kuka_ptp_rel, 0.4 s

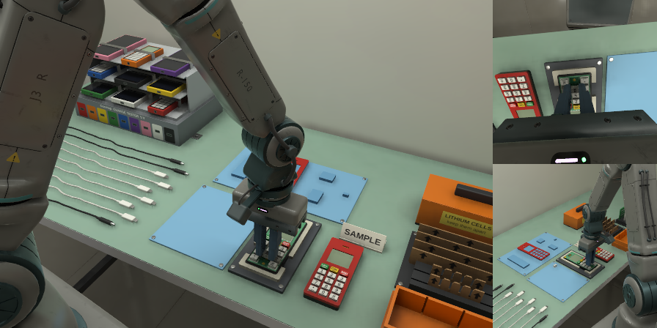R joints 25 22 2 128 -1 30 -30, 413 -153 40, 0 1 -100, -12 99 1, 12. Torso joints 481. Base. Camera -50 -434 588, 67 47 -57, 58 -82 0

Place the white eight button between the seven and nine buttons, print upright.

PTP_REL {A1 -0.01, A2 0.37, A3 -0.01, A4 -0.03, A5 -0.02, A6 -0.32, A7 0.02}
GRIP(10.5)
